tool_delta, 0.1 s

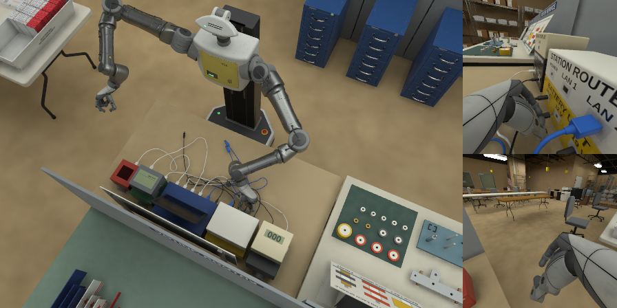R -745 1616 1032, 2 85 -53, -100 0 -5, 10, tips 17 32 122, 18 70 123, 7 47 80, -11 43 71. L -25 1801 521, -28 77 -58, -90 0 43, 0, tips 18 -42 122, 19 -62 123, 7 -49 67, -11 -47 60. Base. Camera 1838, -5 90 43, 100 5 0

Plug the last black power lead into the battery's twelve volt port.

R500500500500500500499t500500500i500500500m500500500r500500499 L500501501500501500500t503473484i506531480m500500498r500499498 B500500500
